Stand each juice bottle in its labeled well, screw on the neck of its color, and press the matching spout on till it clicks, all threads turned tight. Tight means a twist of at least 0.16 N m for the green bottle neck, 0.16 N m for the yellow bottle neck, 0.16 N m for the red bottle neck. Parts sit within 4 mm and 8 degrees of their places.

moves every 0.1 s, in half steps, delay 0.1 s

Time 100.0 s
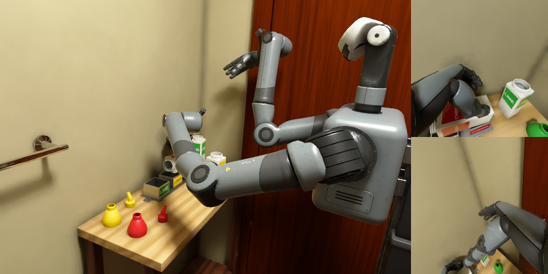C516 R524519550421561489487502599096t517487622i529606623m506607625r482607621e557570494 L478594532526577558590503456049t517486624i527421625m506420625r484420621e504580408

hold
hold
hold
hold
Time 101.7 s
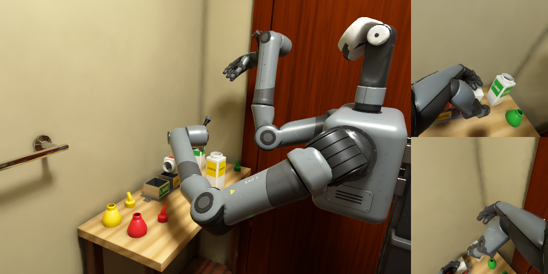C516 R524522542429570490482496598064t517508624i527587625m506590625r484590621e556570487 L490596525537561570589499454050t517486624i527420625m506420625r484420621e508591395

R499498497t500494499i500503499m500499500 L501502498
Rm500501500
Rm500502500 L500502500
Rt500497500 Lr500501500
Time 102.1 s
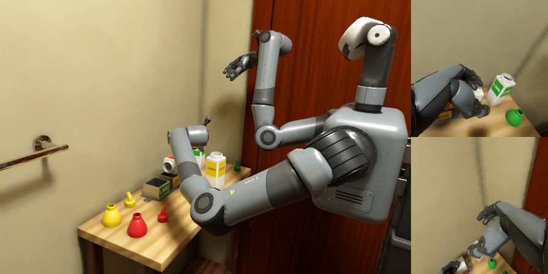C516 R523522541429570490482496598068t517505624i527589624m506589625r484590621e556570487 L490596525537561570589499453050t517486624i527420625m506420625r484419621e508591395

hold
hold
R492486498508494502500e500502512 L479490480505496496500t500505500i501495500m500495500r500495500
R482468495518488505500e503502529 L458480456510492494500t500510500i501490500m500490500r499489500
R474456490524484506500e507502542 L444472435513490493500
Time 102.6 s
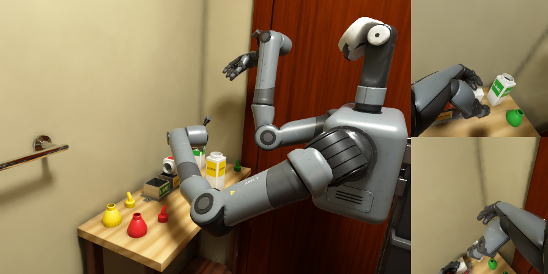C516 R523520541429570490480493598070t517503624i527589624m506590625r484590621e556570488 L488595523537560571589499454052t517487624i527419625m506419625r484419621e508592394

R468450487528482506500e511504551 L437474424515488493500r500495500
R466446484530480507500e511498554 L433480418515486494500
R465446481531480506500e511494551 L437486415513486498500
R462448474531480506500e514494553 L441490413510486499500
